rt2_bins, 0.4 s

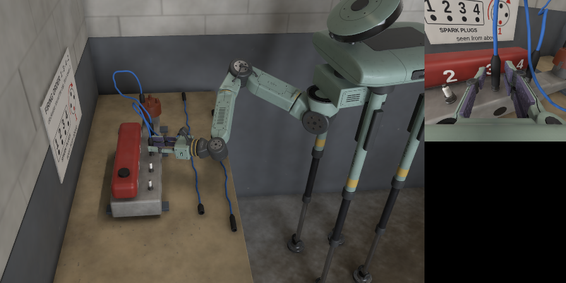R 870 -57 138, 86 -50 -13, -50 -87 1, 37. Base. Camera 1009 1198 1091, -22 -77 -60, -96 27 2

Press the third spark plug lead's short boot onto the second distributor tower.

0 125 129 129 128 128 128 177 128 128 128
